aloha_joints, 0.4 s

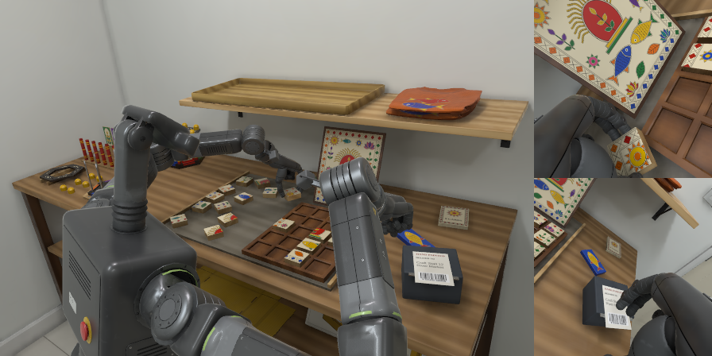R joints 144 82 -88 123 92 -81 34, 448 -322 1010, 17 3 -99, 97 17 17, 54, tips 15 12 124, 24 81 126, 6 82 125, -10 40 66, -22 39 59. L joints 120 42 -98 87 81 -61 35, 663 190 870, 1 0 -100, -97 25 -1, 44, tips 15 -17 124, 24 -75 125, 6 -75 125, -10 -40 61, -21 -40 55. Torso joints 123. Base. Camera -107 -731 1450, 54 74 -40, 78 -62 -9
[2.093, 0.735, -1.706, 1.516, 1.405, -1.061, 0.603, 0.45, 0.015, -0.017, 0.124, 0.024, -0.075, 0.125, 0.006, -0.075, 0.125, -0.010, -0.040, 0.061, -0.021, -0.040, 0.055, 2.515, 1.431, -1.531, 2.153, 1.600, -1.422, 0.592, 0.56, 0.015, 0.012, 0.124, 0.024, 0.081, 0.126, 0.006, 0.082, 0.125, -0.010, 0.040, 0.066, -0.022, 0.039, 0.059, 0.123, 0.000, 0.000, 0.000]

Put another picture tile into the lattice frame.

[2.145, 0.506, -1.800, 1.501, 1.207, -1.293, 1.302, 0.30, 0.015, -0.029, 0.122, 0.023, -0.069, 0.124, 0.006, -0.070, 0.124, -0.010, -0.041, 0.057, -0.021, -0.040, 0.052, 2.517, 1.430, -1.530, 2.153, 1.601, -1.424, 0.593, 0.56, 0.015, 0.012, 0.124, 0.024, 0.081, 0.126, 0.006, 0.081, 0.125, -0.010, 0.040, 0.066, -0.021, 0.039, 0.059, 0.123, 0.000, 0.000, -0.001]
